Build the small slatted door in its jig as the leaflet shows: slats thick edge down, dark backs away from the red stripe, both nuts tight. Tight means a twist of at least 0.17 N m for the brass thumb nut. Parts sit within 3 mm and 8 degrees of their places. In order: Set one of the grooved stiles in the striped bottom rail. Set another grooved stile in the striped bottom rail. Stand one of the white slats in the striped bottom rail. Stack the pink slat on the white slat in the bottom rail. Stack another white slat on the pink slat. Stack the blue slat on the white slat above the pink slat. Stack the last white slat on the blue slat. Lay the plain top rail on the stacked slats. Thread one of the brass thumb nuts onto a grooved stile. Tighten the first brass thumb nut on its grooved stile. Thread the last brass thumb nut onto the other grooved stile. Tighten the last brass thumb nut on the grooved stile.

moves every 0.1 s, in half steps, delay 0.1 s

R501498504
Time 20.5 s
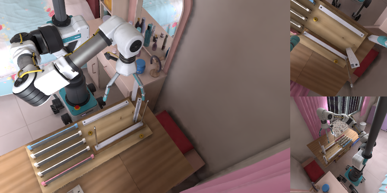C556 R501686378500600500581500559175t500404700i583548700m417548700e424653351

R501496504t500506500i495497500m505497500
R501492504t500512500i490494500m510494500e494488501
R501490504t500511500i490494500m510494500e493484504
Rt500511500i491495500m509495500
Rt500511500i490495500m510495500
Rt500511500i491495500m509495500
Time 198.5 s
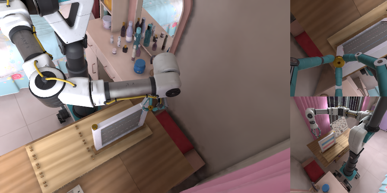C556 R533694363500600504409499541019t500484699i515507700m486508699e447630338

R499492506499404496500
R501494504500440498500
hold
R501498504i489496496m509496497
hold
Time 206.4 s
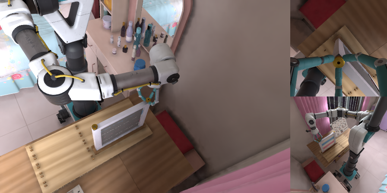C556 R532700377500600500434500425019t500484699i514507699m486508699e451632341

R500500502500620500500
R500500502500620500500
R501500504500620500500
R501498504500620500500
R501500504500620500500
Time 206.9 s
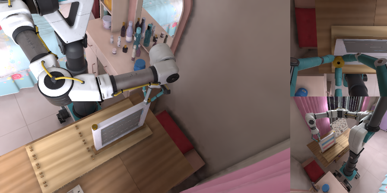C556 R532700377500600500400500501019t500483699i514507699m486507699e451634341

R500500502500620500500
R500500502500620500500
R500500502500622500500
R501500504500622500500
R499500504500620500500
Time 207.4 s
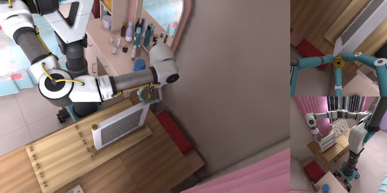C556 R532700377500600500436500577019t500483699i514507699m486507699e451636341

R499502504500620500500
R500500502500620500500
R500500502500620500500
R500500502500620500500
R501500504498620500500
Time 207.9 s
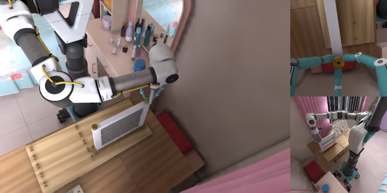C556 R532700377501600500517500599019t500483699i514507699m486507699e450639342

R501500504500620500500
R501500504500604500500
R500500502500568500500
hold
hold
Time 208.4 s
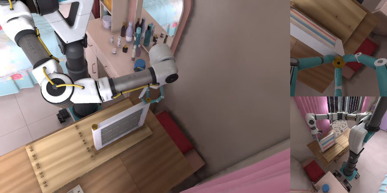C556 R532700377501600500581500559019t500483699i514508699m486507699e451642343

hold
hold
R501500504500488500500i492496497m507497498
R501500504500470500500t500502499i497499499m503499499
R500500502500432500500t500499500i501500500m499500500
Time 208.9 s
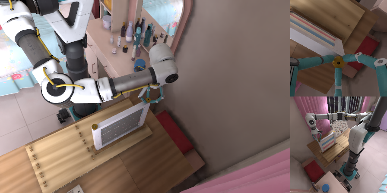C556 R532700377501600500581500558020t500483699i514508699m486507699e451642343

R500500502500392502500i501500500m499501500
R500500502498364502500t500498500i502500500m499502500
R501500504498354500500t500497500i502500500m499502500
R501498504500350500500i502501500m498502500
R499498504500348500500t500498500i503502500m498502500
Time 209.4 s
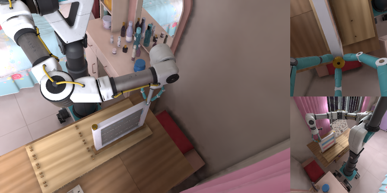C556 R532700377500600500514500599026t500480699i517509700m483509699e451639342

R501498504500348502500
R500498502500348500500
R501498504500348500500
R500498502500348500500
R501498504500348500500e500492498
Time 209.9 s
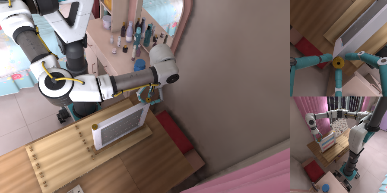C556 R532700377500600500419500558030t500479699i519511700m481511699e451634341

R501498504500348502500
R501498504500348500500
R500498502500348500500
R500498502500350500500
R500498502500350500500
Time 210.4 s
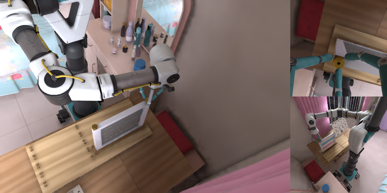C556 R532700377500600500411500455030t500479699i519511700m481511699e451632341

R501498504500348500500
R499498504500348502500
R501498504500348502500
R501498504500348502500
R500500502502348500500
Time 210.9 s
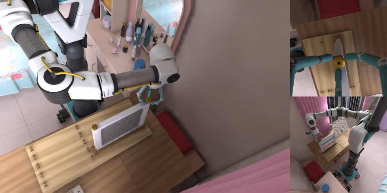C556 R532700377500600500498500400030t500479699i519511700m481511699e451629340

R500498502502348500500
R498498502502348500500
R501498504500348500500t500502500i497499500m502499500
R501498504500348500500t500504500i495498500m504498500
R500498502500356500500m504498500
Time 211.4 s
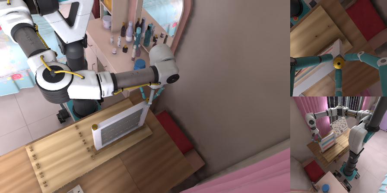C556 R532700377500600500588500452027t500480699i517510700m482510699e451627340

R500498502500398500500t500504500i496497500m504498500
R500498502500444500500t500504500i496497500m501500500
Rt500499500i499499499
Rt500503499i494495498m507497498
Rt500508497i490492495m513493495
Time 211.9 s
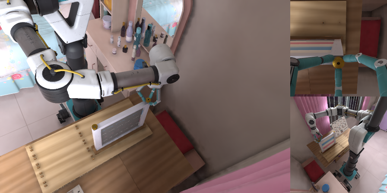C556 R532700377500600500600500506022t500483699i514509700m484509700e451626340

Ri491493496m510494496
R499498504498524500500t500507498
R499498504498568500500
R499498504498608500500i491493497m509493497e500512502
R500498502500632500500i490493496
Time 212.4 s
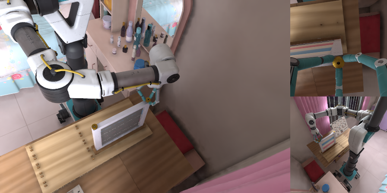C556 R532700377500600500599500485019t500484699i514508699m487509699e451626340

R500498502500640500500m508492497
R500498502500644500500t500508498i489494496
R501498504500644500500t500509497i488494496m509491496
R501498504500644500500t500510497i487493496m510491496
R501498504498644500500i487492495m511491495
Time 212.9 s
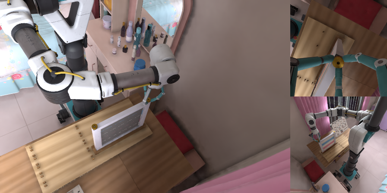C556 R532700377499600500541500409019t500483699i513508699m486508699e451628340

R501498504498644500500
R501498504498644500500m511491495
R501498504498642498500
R501498504498642498500
R501498504500644498500e500518502
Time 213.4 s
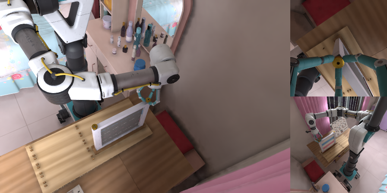C556 R532700377500600500443500418019t500484699i513508699m486508699e451630341

R501498504500644500500
R501500504500644500500
R501498504500644500500
R501498504498644500500i488491495m511490495
R501498504498644500500
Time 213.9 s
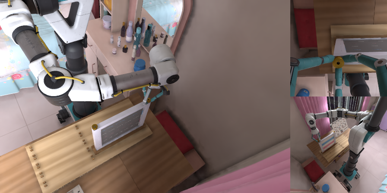C556 R532701377500600500400500506019t500484699i513508699m486508699e451633341

R501500504498644500500
R501500504500644500500
R501498504500644500500
R500498502500644500500e499522504
R500500502498644500500m510490496
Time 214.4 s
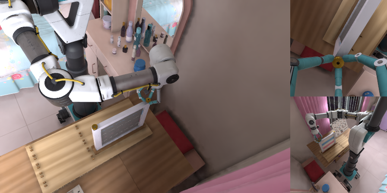C556 R532701377500600500454500589019t500483699i513508699m486507699e451635341

R500500502498644500500
R500498502498642500500
R500498502500642500500
R498500502500644500500
R498500502500620500500
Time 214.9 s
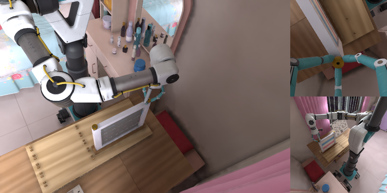C556 R532701377500600500552500585019t500484699i513508699m486507699e451639342

R498498502500576500500t500511496i489491495m511489495
hold
hold
hold
hold
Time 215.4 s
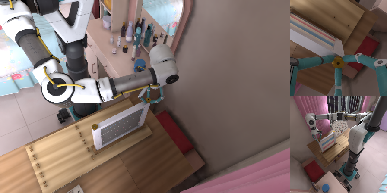C556 R532701377500600500583500555019t500484698i513508699m486507699e451642343

R498498502500488500500t500508498i492493497m508492497
R498498502500470500500t500503499i497498499m503497499
R500498502498432500500t500499500i501500500m499500500
R500498502498392500500t500499500i502500500m499501500
R500498502500366500500t500498500m499501500
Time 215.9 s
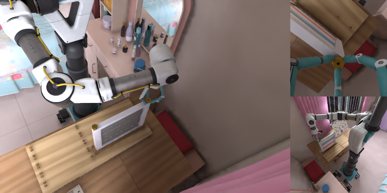C556 R532701377500600500569500573022t500483699i513510699m484508700e451641343

R500498502500354500500t500498500i502500500m499502500
R500498502500350500500t500497500i502501500m498501500
R501498504500348500500t500499500e502488498
R501496504500348500500i502501500m499501500
R501498504500348502500t500500501i502501500
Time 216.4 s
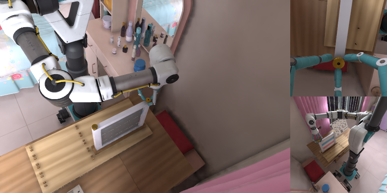C556 R532701377500600500471500596027t500480699i516510699m482509700e451637341

R501498504500348502500t500499501m499501500
R501498504500348500500i501500500
R501498504500348500500t500499500i501500500m500501500
R500496502500348500500
R500498502500348500500
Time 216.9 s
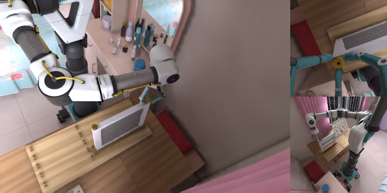C556 R532700377500600500402500519030t500478700i519511700m481511700e451633341

R501498504500348500500
R501498504500348500500
R499498504500348500500
R500500502500348502500
R500498502500348502500
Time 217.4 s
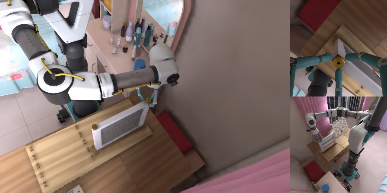C556 R532700377500600499438500422031t500478700i519511700m481511700e451630340

R500498502500350502500
R501498504500350500500
R501498504500348500500
R501498504500348500500e498500498
R500498502500348502500
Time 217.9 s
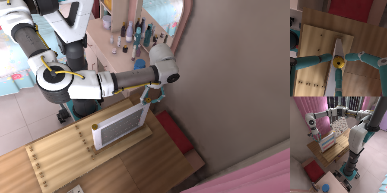C556 R532700377500600499540499408031t500478700i519511700m481511700e451628340

R500498502500348502500t500503500i498498500m503498500
R500498502500348502500t500505500i496497500m505497500
R501498504500356502500t500505500i496497500m505497500
R501498504500396500500t500505500i495498500m505497500
Rt500505500i499500500m501500500
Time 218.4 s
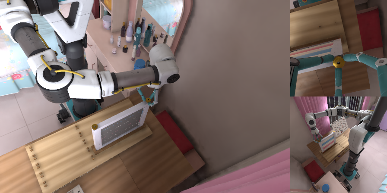C556 R532700377500600500600500490022t500483700i515509700m485508700e451627340

R501498504500478500500t500504498i496496498m506497497
Rt500508497i491492496m512494495
Rt500511495i487489494m516491493
Rt500511496m515492495
R498498502500526500500
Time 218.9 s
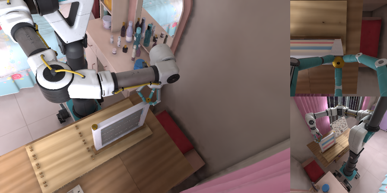C556 R532701377500600500600500506019t500484699i513509699m486507699e451626340

R498498502500568500500
R498498502500610500500
R501498504500632500500i487492495m512491495
R501498504500640500500
R501498504498642500500i485493495m510489495
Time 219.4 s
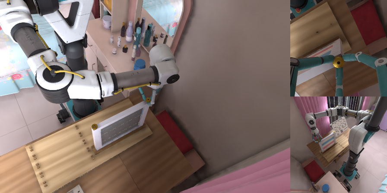C556 R532701377500600500586500449019t500484699i515507699m488509699e451627340

R501498504498644500500
R501498504498644500500e500514502
R501498504500644498500
R501498504500644498500
R501498504500644498500
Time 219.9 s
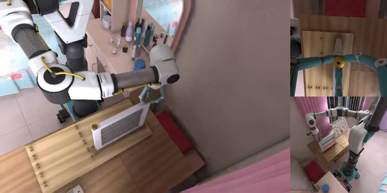C556 R532701377500600500501500400019t500484699i514508699m487508699e451629340

R501498504500644500500
R501498504500644500500
R501498504498642500500
R501498504498642500500
R501498504498644500500
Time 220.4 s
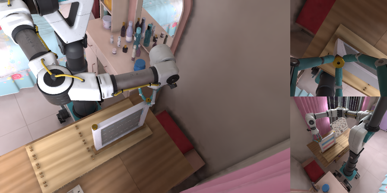C556 R532701377500600500415500447019t500484699i514508699m487508699e451631340

R500498502500644500500e498520502
R500498502500644498500
R500498502498644498500i487492495m511489495
R500498502498644500500
R501498504500644500500
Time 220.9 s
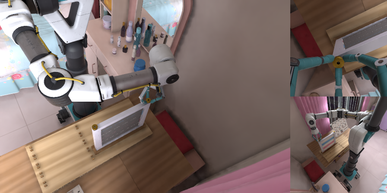C556 R532701377500600500411500546019t500484699i514508699m487507699e451634341

R500498502500644500500
R500498502500644500500
R499498504498644500500
R499498504498644500500
R498498502498642500500
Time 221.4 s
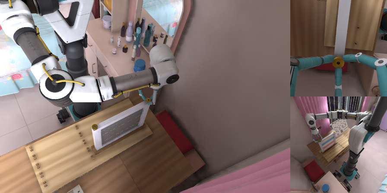C556 R532701377500600500494500600019t500484699i514508699m486507699e451637342

R500498502500642500500i488491496m512489495
R500498502500644500500e497530507
R498498502500620500500
R498498502500576500500
hold
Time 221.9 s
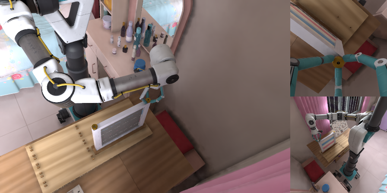C556 R532701377500600500578500563019t500484699i514508699m486507699e451641343

hold
hold
hold
R498498502498488500500t500508497i491493496m509492496
R498498502498470500500t500503499i497498499m503497499
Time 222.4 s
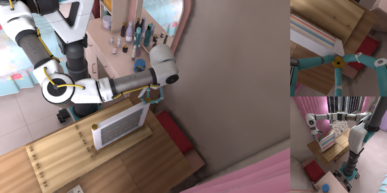C556 R532701377500600500583500556019t500484699i514508699m486507699e451642343

R498498502500432500500t500499500i501500500m499500500
R500498502500392500500t500499500i501500500m499501500
R500498502500364500500t500498500i502500500m499501500
R501498504500352500500t500498500i502501500m499502500
R501496504500350500500t500497500i503501500m498502500
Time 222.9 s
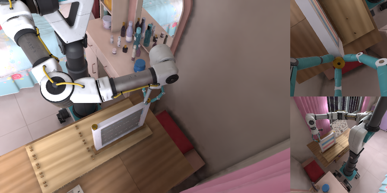C556 R532701377500600500535500594024t500482699i516510700m484508700e451640342

R501498504500350502500
R501496504500348500500i502501500m498501500
R501498504500348500500
R501498504500348500500t500499501
R500498502500348500500
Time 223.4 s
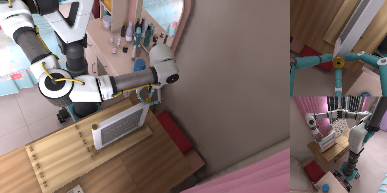C556 R532701377500600500433500575030t500479699i519511700m481510700e451635341

R500498502500348500500
R501498504500348500500
R501498504500348500500
R501498504500348500500
R500498502500350502500
